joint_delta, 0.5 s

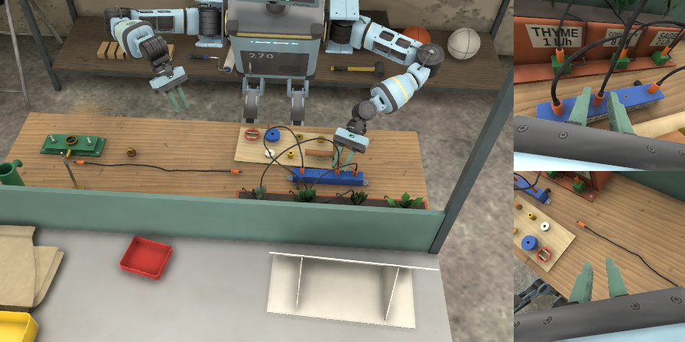R joints 148 76 -100 119 -75 67 -1, 486 -293 214, 40 41 -82, 71 -70 0, 21. L joints 113 68 -100 121 -154 32 65, 585 248 69, 79 -37 -49, -42 -91 0, 26. Torso joints 376. Base. Camera 1731 64 1398, -64 -5 -77, -8 100 -1

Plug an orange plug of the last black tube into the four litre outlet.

R499500500500500500500500 L523495502497541508475500 B500500500
